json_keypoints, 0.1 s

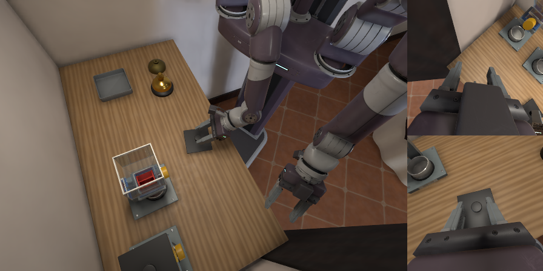R 407 -40 58, 49 -51 -70, -71 -70 2, 49. L 500 304 199, 63 11 -77, 17 -99 0, 60. Base. Camera 703 151 757, -39 -23 -89, -62 78 7
{"right": {"points": [348.5, 21.6, 142.2, 431.5, -16.1, 57.0, 382.7, -64.2, 58.4]}, "left": {"points": [424.8, 291.0, 291.5, 506.9, 264.2, 199.0, 493.5, 343.5, 199.0]}, "base": [0.0, 0.0, 0.000]}

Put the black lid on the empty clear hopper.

{"right": {"points": [353.9, 17.7, 122.5, 437.0, -19.6, 37.2, 388.3, -67.8, 38.4]}, "left": {"points": [425.6, 291.1, 291.1, 507.7, 264.3, 198.6, 494.2, 343.6, 198.6]}, "base": [0.1, 0.0, 0.000]}
